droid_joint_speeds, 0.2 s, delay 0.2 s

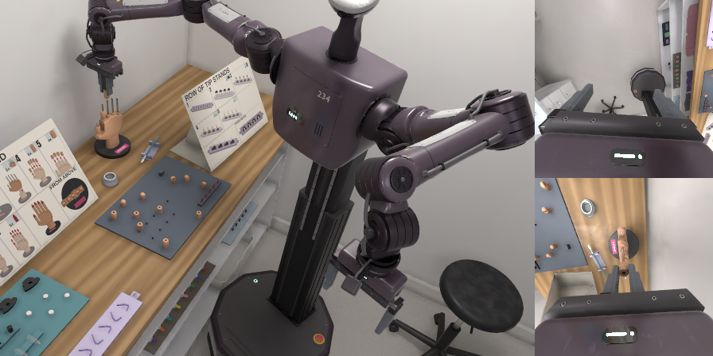R joints 66 96 -79 63 -80 8 -138, 282 -708 1097, 0 0 -100, 27 -96 0, 17. L joints -21 137 18 91 -77 43 114, 472 411 1325, 0 0 -100, 0 -100 0, 110. Torso joints 919. Base. Camera 1032 569 2064, -60 -44 -66, -69 71 15

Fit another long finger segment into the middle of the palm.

[-0.03, -0.01, -0.04, 0.01, 0.07, 0.03, 0.02, 1.00, 0.00, 0.00, 0.00, 0.00, 0.00, 0.00, 0.00, 0.00, 0.000, 0.000, 0.000, 0.00]
